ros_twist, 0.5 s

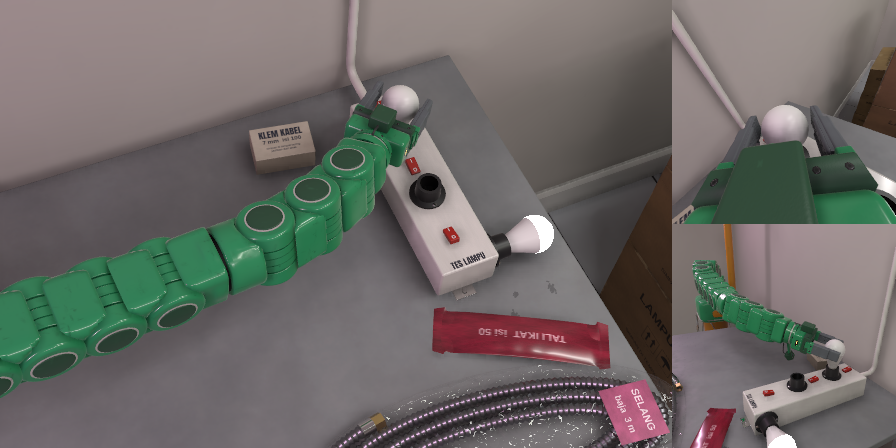R 1092 169 903, 72 66 -21, 68 -74 -1, 72. Camera 561 -726 2169, 23 48 -84, 92 -39 3

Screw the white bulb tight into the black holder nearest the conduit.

twist: {linear: {x: -0.002, y: 0.000, z: 0.000}, angular: {x: 0.01, y: 0.00, z: 0.01}}
gripper: {position: 0.055}
